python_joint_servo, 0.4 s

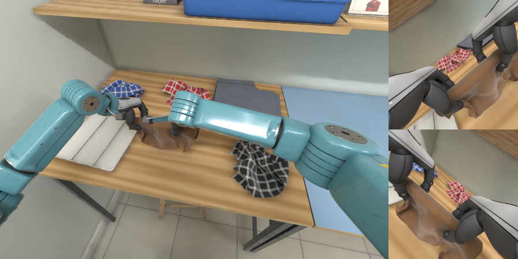R joints 79 -3 -85 77 34 -73 82, 540 131 878, 0 18 -98, 100 9 2, 24, tips 15 27 125, 21 66 126, 4 65 125. L joints 35 41 -21 107 45 -74 24, 543 256 879, 0 -18 -98, -99 15 -3, 23, tips 16 -28 125, 21 -66 126, 4 -66 125. Torso joints 272. Base. Head 9 49. Camera 159 12 1324, 65 10 -75, 15 -99 0
right.servo_j([1.374, -0.051, -1.484, 1.348, 0.589, -1.274, 1.432])
right.gripper.move(0.024)
right.move_thumb(0.015, 0.027, 0.125)
right.move_index(0.021, 0.066, 0.126)
right.move_middle(0.004, 0.065, 0.125)
left.servo_j([0.614, 0.717, -0.367, 1.874, 0.785, -1.292, 0.414])
left.gripper.move(0.023)
left.move_thumb(0.016, -0.028, 0.125)
left.move_index(0.021, -0.066, 0.126)
left.move_middle(0.004, -0.066, 0.125)
torso.move(0.272)
base.move(0.000, 0.000, 0.000)
head.move(0.151, 0.851)

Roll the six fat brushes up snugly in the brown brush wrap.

right.servo_j([1.375, -0.051, -1.483, 1.350, 0.589, -1.275, 1.433])
right.gripper.move(0.021)
right.move_thumb(0.015, 0.029, 0.125)
right.move_index(0.021, 0.064, 0.125)
left.gripper.move(0.021)
left.move_thumb(0.016, -0.029, 0.124)
left.move_index(0.021, -0.065, 0.126)
left.move_middle(0.004, -0.065, 0.124)
base.move(0.015, 0.000, 0.013)
